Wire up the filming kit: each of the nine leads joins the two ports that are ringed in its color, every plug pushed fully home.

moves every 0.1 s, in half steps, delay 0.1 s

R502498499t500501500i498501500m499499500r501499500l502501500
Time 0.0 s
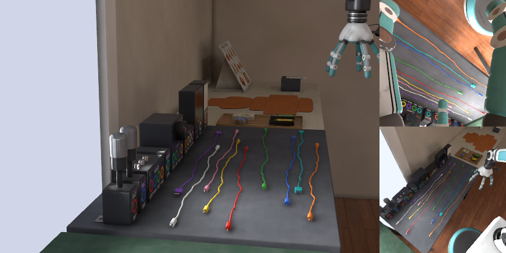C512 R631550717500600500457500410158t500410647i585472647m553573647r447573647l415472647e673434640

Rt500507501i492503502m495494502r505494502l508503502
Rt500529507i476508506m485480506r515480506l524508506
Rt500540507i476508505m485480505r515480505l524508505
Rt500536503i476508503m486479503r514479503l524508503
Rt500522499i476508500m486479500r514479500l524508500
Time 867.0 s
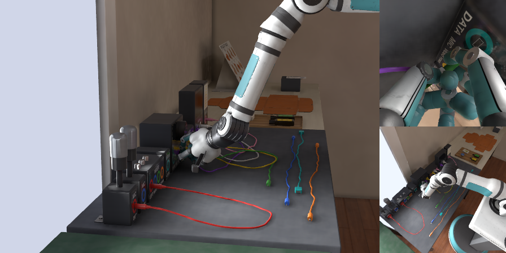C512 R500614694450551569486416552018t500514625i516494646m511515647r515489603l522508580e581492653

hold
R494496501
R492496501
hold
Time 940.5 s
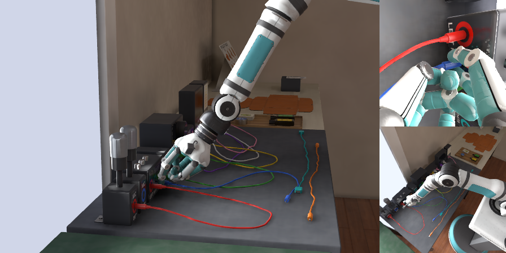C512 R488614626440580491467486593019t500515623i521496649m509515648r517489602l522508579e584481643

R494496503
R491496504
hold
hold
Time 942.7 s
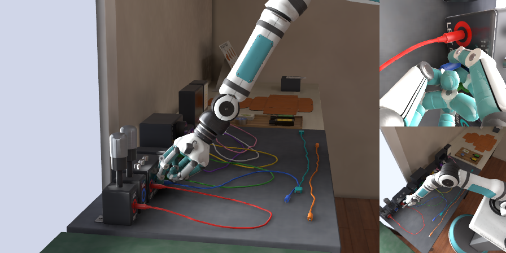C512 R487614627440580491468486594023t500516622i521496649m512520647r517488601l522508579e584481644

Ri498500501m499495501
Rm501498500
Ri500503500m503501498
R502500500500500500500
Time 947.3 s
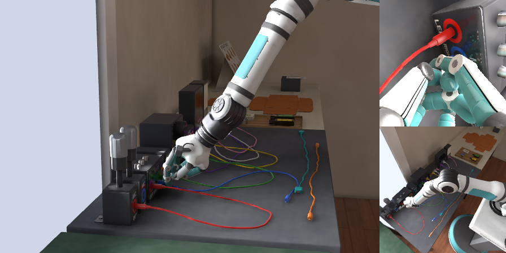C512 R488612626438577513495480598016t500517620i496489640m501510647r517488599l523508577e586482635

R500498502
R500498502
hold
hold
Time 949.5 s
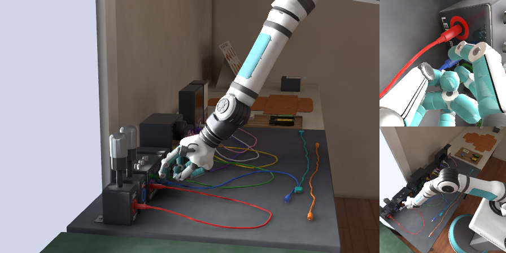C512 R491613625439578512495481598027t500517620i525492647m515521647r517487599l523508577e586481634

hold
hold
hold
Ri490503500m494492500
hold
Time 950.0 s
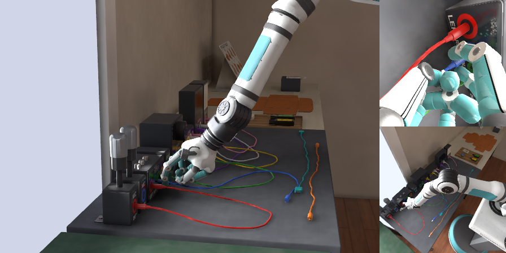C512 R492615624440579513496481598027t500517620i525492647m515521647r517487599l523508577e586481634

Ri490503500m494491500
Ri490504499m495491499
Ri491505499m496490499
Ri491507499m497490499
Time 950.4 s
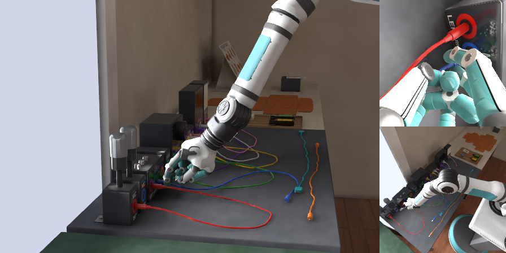C512 R492614625440579513496481598022t500517620i514493648m509515649r517487599l523508577e586481634

Ri491509497m498488498
Ri488512494m498485495
Ri487513490m498482492
hold
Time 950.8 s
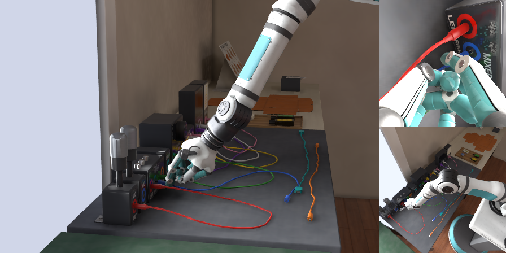C512 R492614624440579513496481598018t500517619i510495649m504511649r517487599l523508577e586481634

hold
Ri501503497m504498498
Ri504505498m509500499
R503496504i505507498m513501500
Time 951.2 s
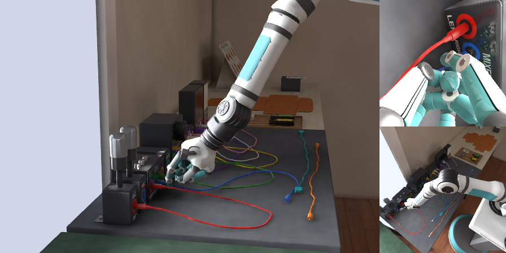C512 R492615625440579513496481598019t500517620i512494648m506512648r517487599l523508577e586482634

R499492504i500510496m511496498
R493488507i495511496m508491497
R491488508i490512495m504486496
R493492503
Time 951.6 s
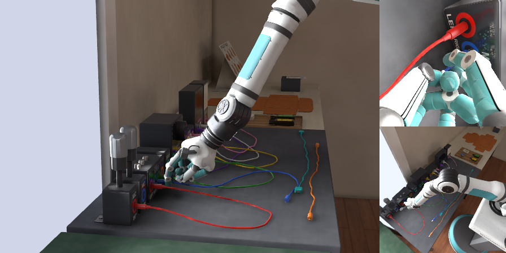C512 R492614625440579513496481598021t500518619i513496647m509513647r517487599l523508577e586481634

R492494501
R492496501i498503500m498493500
R493494503i498504499m498489498
Ri499507499m501487498
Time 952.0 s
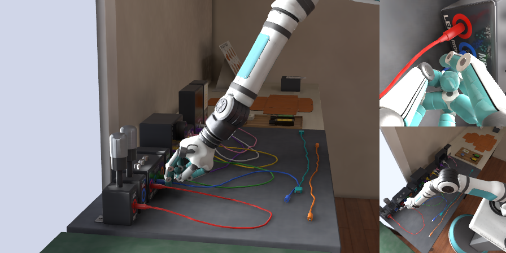C512 R491613625440579513496481598018t500518619i509494647m504511647r517487598l523508577e586481635

Ri501511499m504485497
Ri502515498m508485496
Ri502516498m510487495
Ri493507495m500495497
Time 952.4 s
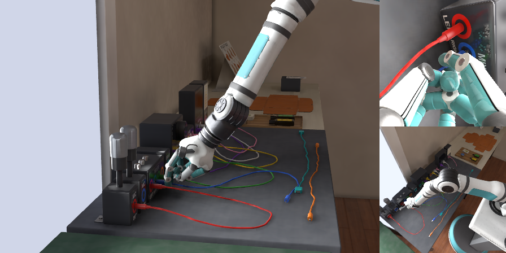C512 R491613625440579513496481598017t500518620i509493647m503509648r517487598l523508577e586481635

Ri490511492m502493496
Rm502489494
Ri492510493m504488494
Rm505488495
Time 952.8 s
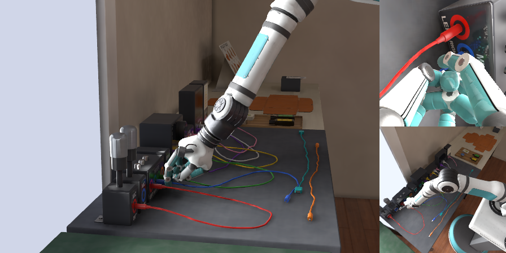C512 R490613625440579513496481598017t500518619i506493645m501510646r517487598l523508577e586481635

Ri494510495
hold
hold
hold
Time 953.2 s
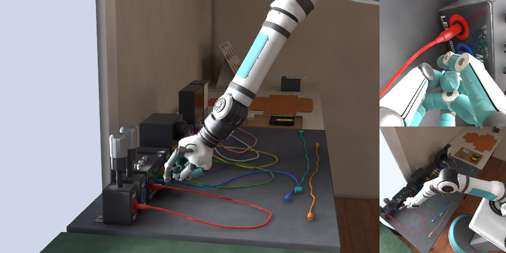C512 R490613625440579513496481598017t500518620i506493645m501509645r517487598l523508576e586481635

hold
R496496503
R493496505
R489494506
R485494505
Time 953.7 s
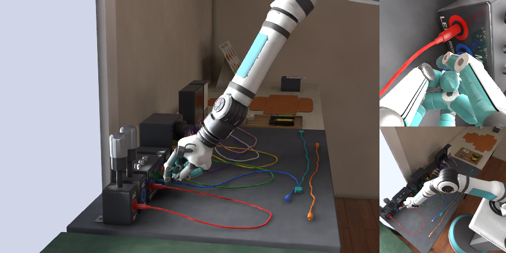C512 R490613626440579513496481598016t500518619i504492644m500509644r517487598l523508577e586482635

R483494505
R485496505
R489496504
Ri498512497m508490499
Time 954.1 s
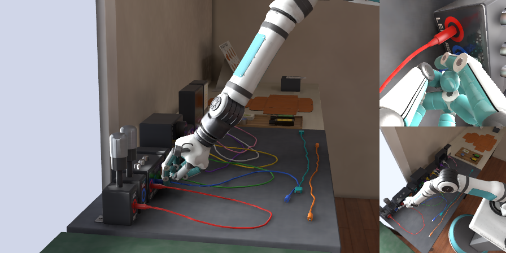C512 R488613626440579513496481598016t500518619i503491643m499508643r517487598l523508576e586483636

Rm508491499
hold
hold
R496494503
R502494502
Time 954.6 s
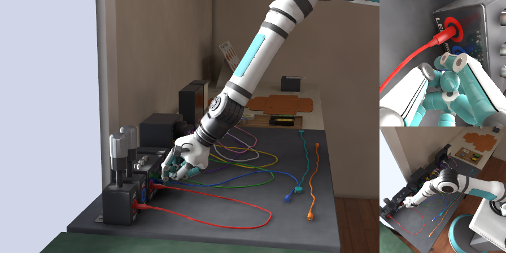C512 R488613626440579513496481598016t500518619i502491643m499508643r517487598l523508576e585483636

R506496501
R508496500
R508494500i496511496
Ri493511494m505490497
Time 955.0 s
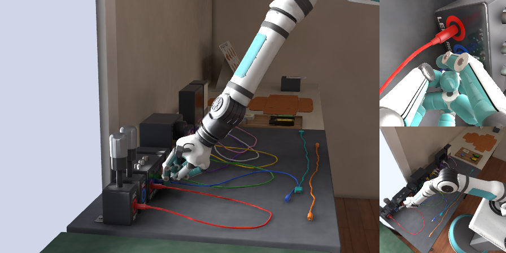C512 R489613626440579513496481598017t500518619i506492645m502509645r517487598l523508576e586481635

Ri491511492m504489496
hold
Ri507499500m505506500
Ri510497501m506508501
Ri510497500m506508500
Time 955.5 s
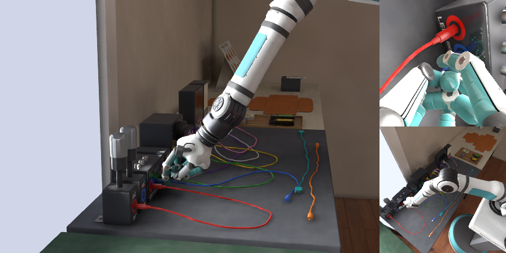C512 R489613626440579513496481598018t500518619i508491644m503511645r517487598l523508576e586481635

Ri510497500m506508500
R502500502i510499500m507507499
Ri510500501m508506501
Ri507502502m506503502
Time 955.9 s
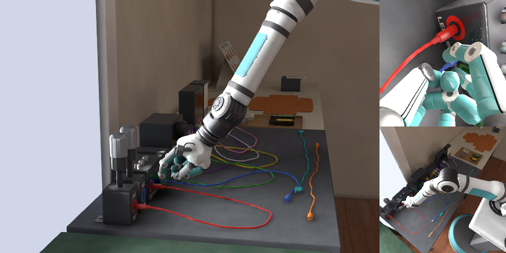C512 R489613626440579513496481598027t500518619i521489645m512521644r517487598l523508576e586481635

Ri504502502m503501502
hold
Ri500501500
Ri500501500
Rm500499500
hold
R504496501
R510486500
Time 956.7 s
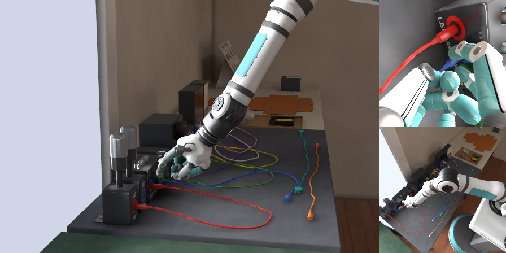C512 R489613626440579513496481598029t500518619i525492647m515522646r517487598l523508576e586481635

R518476501
R528474507501498506500
R531476514502498510500
R530482517502498510500
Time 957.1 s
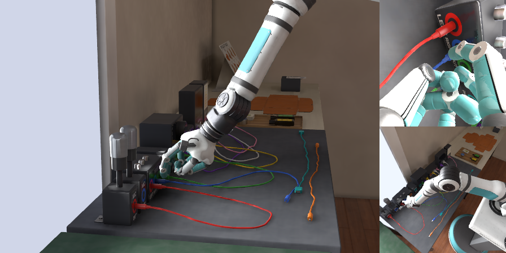C512 R492609626438578513496480598028t500518618i525492647m515521646r517487598l523508576e587476635

R523488516502498510500
hold
hold
R502496502500500502500
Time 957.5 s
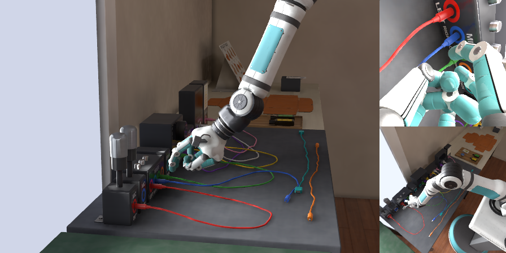C512 R496606629433573513495479598028t500518619i525492647m515521646r518487598l523508576e589473636

hold
hold
Rt500502499r494498511
Rt500481521r491501515
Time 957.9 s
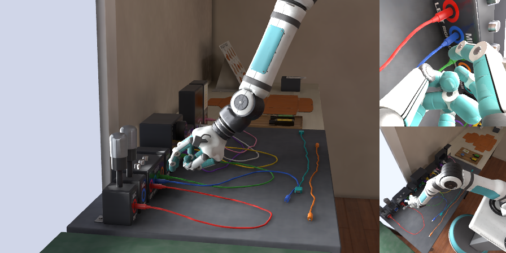C512 R497606629433573513496479598028t500519619i525492647m515521646r517487598l523508576e589472636

Rt500481514r491502515
Rt500481511r491503515
R502498502t500480507r496502510
Rt500481508r498502508
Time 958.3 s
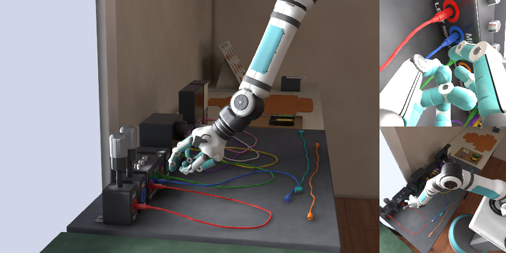C512 R497606629433573513496479598013t500497636i525492647m515521646r508488617l521507590e589472636

Rt500486505r498503507
Rr498503507
Rt500497501r498503507
Rt500498501r499502506
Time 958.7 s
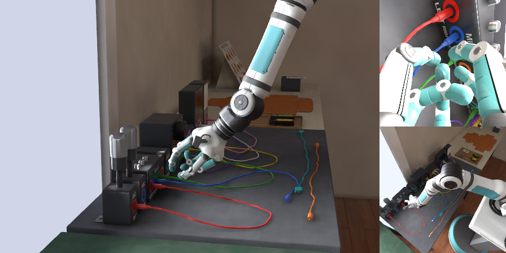C512 R496606629433573513496479598021t500480643i525492647m515521646r506491627l520507593e589472636

Rt500498502
Rt500498502
Rt500498502
R513498502500494500500t500498502
R525496503500488500500
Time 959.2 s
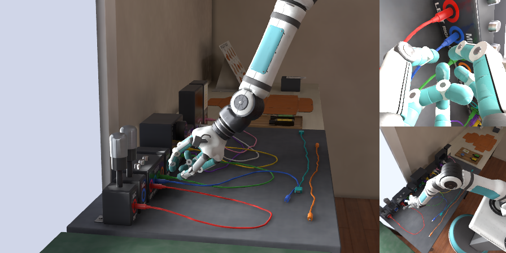C512 R497606629433573512494479597023t500477646i525492647m515521646r505493631l520507593e589472636

R540494505500480500500
R552494505500472500500
R562496505500468500500
R564496504498466502500
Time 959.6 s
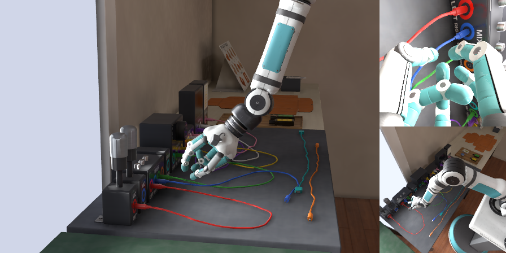C512 R507606629432573499476478595023t500476647i525492647m515521646r505493631l520507593e590466640

R565496502498464500500
R565496502500464500500
R565496502500464500500
R567498502500464500500
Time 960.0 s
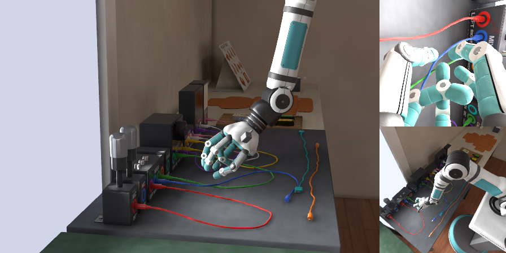C512 R521605629434573481452478585023t500476647i525492647m515521646r505493631l520507593e591462646

R565496502498464500500
R564498502498464500500
R564500504500464500500
R562500503500464500500
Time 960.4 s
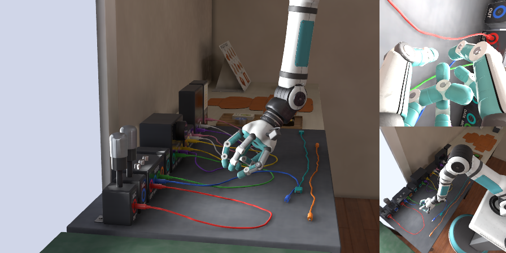C512 R534605628440572466434479572023t500476647i525492647m515521646r505493631l520507593e591460651

R561500501498464500500
R562502503498464500500
R562504503500464500500
R561504501500464500500
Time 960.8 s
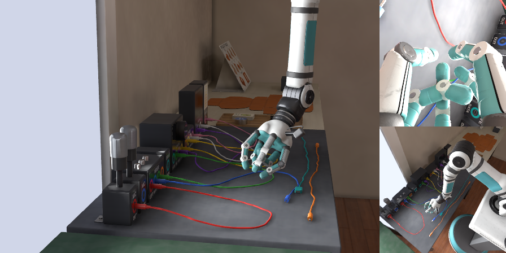C512 R549606628453572450415478549023t500476647i525492647m515521646r505493631l520507593e591459660

R561504501500464500500
R559504501500464500500
R555504500498466500500
R551504501498470500500
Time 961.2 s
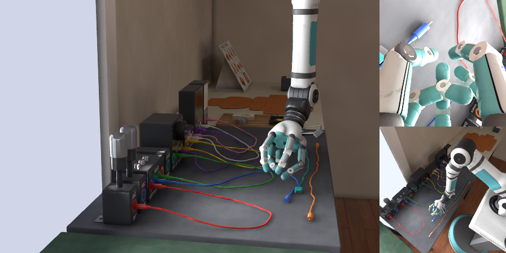C512 R560607628465572440406478528023t500476647i525492647m515521646r505493631l520507593e591460664

R541502500500478500500
R528500499500484500500
R514498499
hold
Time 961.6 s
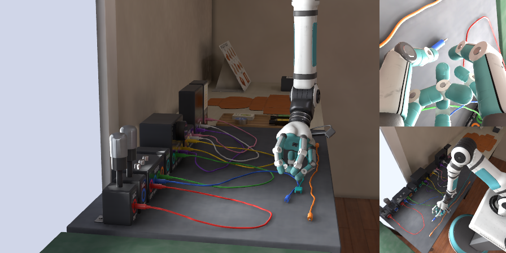C512 R568607627475572435403478513023t500476647i525492647m515521646r505493631l520507593e591461667

R502498502
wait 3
Rt500520496r505493488
Rt500528486r507490485
Rt500533474r506491485
Rt500531469r503494487
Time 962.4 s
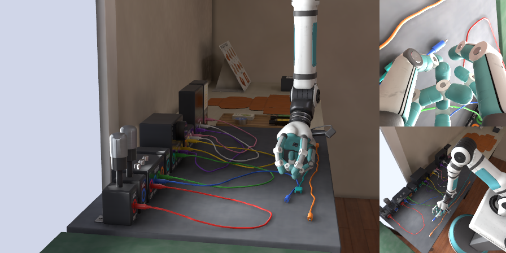C512 R568607627475572435403478513017t500492643i525492647m515521646r509488623l520506593e591461667

Rt500525472r501494489
Rt500523474r499494489
Rt500522468r499493487
Rt500520470
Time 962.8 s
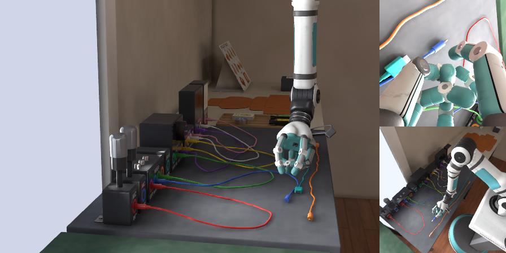C512 R568607627475572435403478513019t500509630i525492647m515521646r514489614l521507588e591461667

Rt500519474r499493487
Rt500518474r498492486
hold
Rt500518473r499492485
R502500500t500517472
R498514490500498500500t500517471r499492485
R494528481r498492485
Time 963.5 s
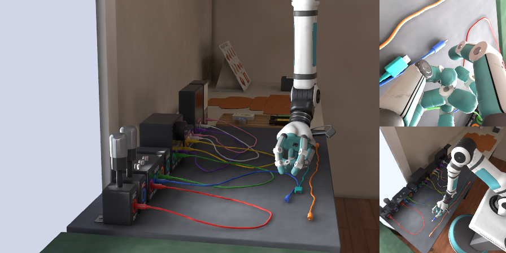C512 R568608627475572435403478513020t500511628i525492647m515521646r514491609l521508585e590462667

R493538473498496500500t500517474r498492485
R495542472t500517475r498492485
R496540480500498500500
R498534490t500517474
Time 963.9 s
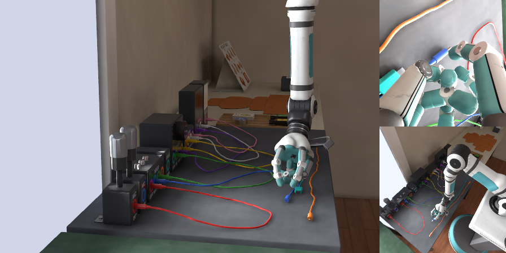C512 R566617621477571434403478511020t500511628i525492647m515521646r514491607l521508584e586471662

R502528498t500517473
R502524502t500516472
R500514502t500516473
Rt500516475
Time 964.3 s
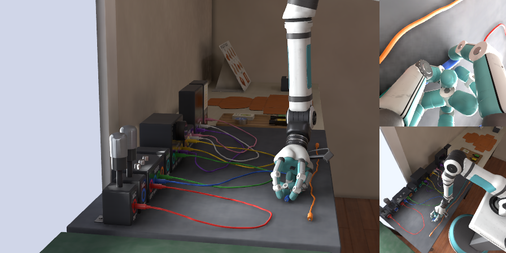C512 R566623620477571434403478510021t500512626i525492647m515521646r514491606l521508583e584476662

hold
hold
Ri496501500m498497500
Rt500516474i490503500m494492500
Rt500516473
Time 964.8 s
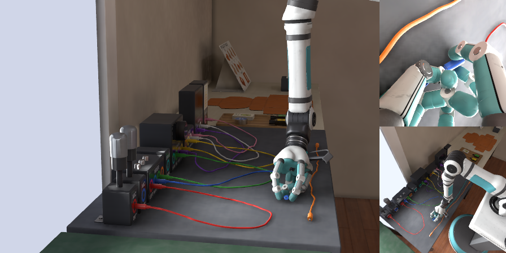C512 R566623620477572434403478510020t500512627i524492647m514520646r514491606l522508582e584476662

Ri490504500m494492500
Rt500516476i490505499m493490499
R504504499i488506497m493489497
Ri488505496m491486494
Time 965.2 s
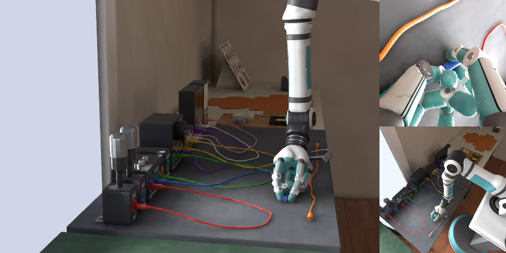C512 R566622620477571434403478511018t500512627i521493650m512517649r514491606l522508582e584476662

Rm489484490
Rt500515474m491484490
hold
hold
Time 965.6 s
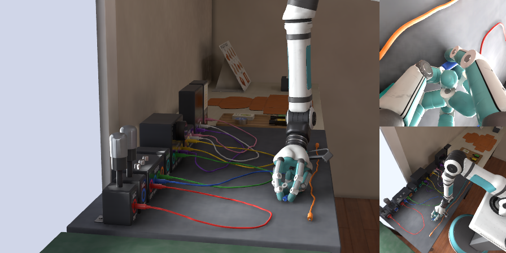C512 R566622620476571433403478511016t500513627i519493650m510515649r514491606l522508582e584476662

Rt500515476m499498497
Rm500498497
Rm501498497
R502502500502500500500t500515475m500494495
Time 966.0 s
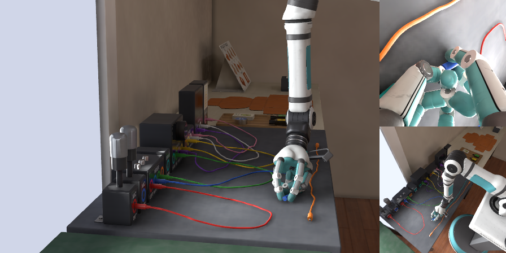C512 R566622620477571433403478511017t500513626i519495650m510517648r515490606l522508582e584476662

R502498500t500515474m499490494
R502494500m498486494
R502490502m498485497
R504484501t500521470m501487499
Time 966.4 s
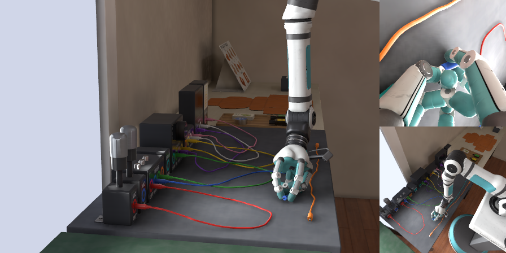C512 R566621620477571433403478511015t500512626i516492650m508514645r515490605l522508582e584475662

R502484502m502486499
Rm505489500
Rm506491499
Rm507494497
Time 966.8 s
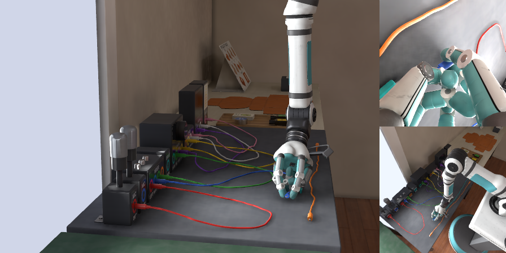C512 R566619620477571434403478510014t500514627i515489649m508511648r515491606l522508582e585473662

Rm511500499
hold
hold
Ri495507497m489498496
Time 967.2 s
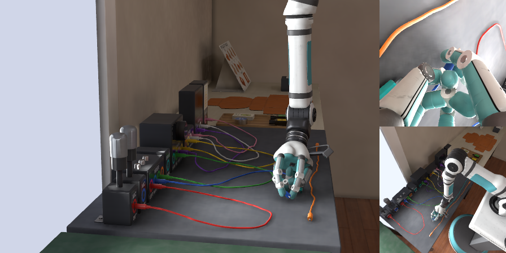C512 R566619620477571434403478510022t500515627i511492648m519515649r515491605l522508582e585473662

R502496498i498504499m482497495
R495490483500506500500i501502501m485496495
R487486466500514500500i504502502m496494497
R481480451500518500500i499501499m497498498
